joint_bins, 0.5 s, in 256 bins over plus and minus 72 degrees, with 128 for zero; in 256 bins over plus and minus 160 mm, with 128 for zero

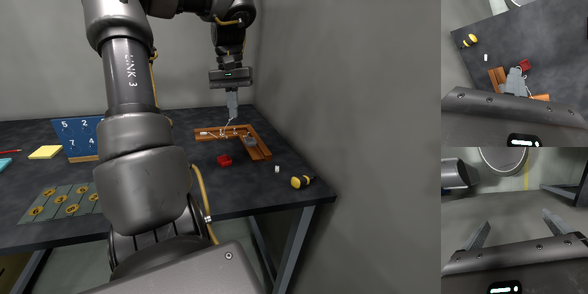R joints 152 -7 -103 79 -84 64 173, 385 34 287, 0 0 -100, 0 100 0, 110. L joints 6 138 -16 96 -73 59 147, 310 584 194, 2 -21 -98, -79 59 -14, 0. Torso joints 551. Camera 82 84 420, 30 80 -53, 94 -35 0

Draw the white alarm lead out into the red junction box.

128 128 128 128 128 128 128 255 123 120 128 128 131 138 155 0 128
